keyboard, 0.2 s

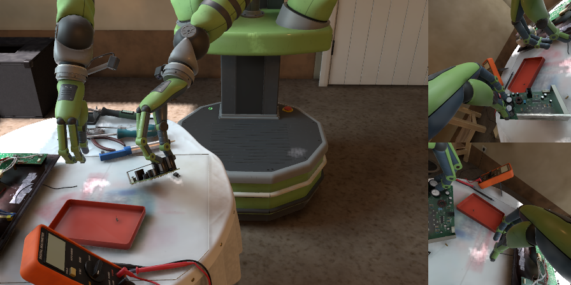R -294 517 814, 0 100 0, -12 0 -99, 25, tips 15 21 147, 24 61 144, 6 61 144. L -111 493 758, 9 90 -43, 63 28 72, 24, tips 15 -19 147, 24 -56 146, 6 -61 143. Camera 604, -1 52 85, 100 2 0

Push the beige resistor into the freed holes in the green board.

L> a9 r4 w2 k3 e2 l2 x16
